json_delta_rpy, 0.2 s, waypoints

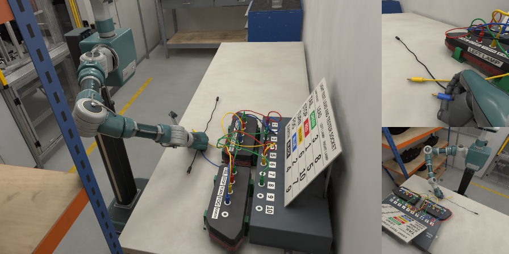R 448 -149 -3, -29 46 -84, 85 52 -1, 3, tips 18 33 105, 19 60 106, 6 43 73, -10 40 65, -21 39 59. Base. Camera 780 -1138 788, -28 79 -55, 96 27 -10

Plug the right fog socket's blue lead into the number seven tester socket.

{"arm": {"position": {"x": -0.9, "y": 0.0, "z": -2.3}, "rotation": {"roll": -0.3, "pitch": 0.2, "yaw": 0.0}, "grip": 0.01, "thumb": {"thumb_x": -0.2, "thumb_y": 2.3, "thumb_z": -0.7}, "index": {"index_x": -0.4, "index_y": -2.5, "index_z": -0.7}, "middle": {"middle_x": 0.1, "middle_y": 0.1, "middle_z": -2.5}, "ring": {"ring_x": 0.0, "ring_y": 0.1, "ring_z": -3.1}, "little": {"little_x": -0.3, "little_y": 0.1, "little_z": -1.7}}, "base": {"forward": 0.0, "left": 0.1, "turn_left": 0.0}}
